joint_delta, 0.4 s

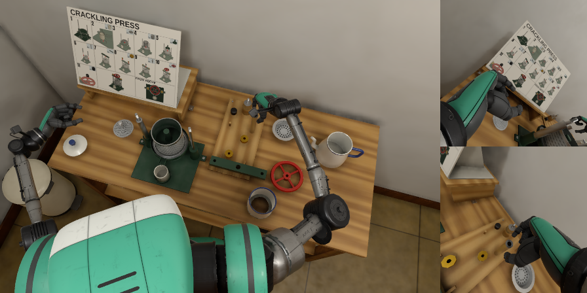R joints 42 55 -35 86 68 -59 7, 575 -318 159, -4 16 -99, 98 19 -1, 26, tips 15 18 124, 15 75 125, 7 43 74, -10 40 66, -21 40 59. L joints 27 30 10 61 105 -65 -1, 590 330 193, 17 -97 -14, -98 -17 0, 24, tips 15 -20 124, 15 -73 126, 6 -44 74, -10 -40 66, -22 -39 59. Torso joints 309. Base. Camera 1 -149 1202, 39 -2 -92, -5 -100 0

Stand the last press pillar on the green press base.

R482491494492488526498494t500503500i500497500m499500500r500500500l500499500 L500500500500500500500501t500500500i500501500m500500500r500500500l500500500 B500500500
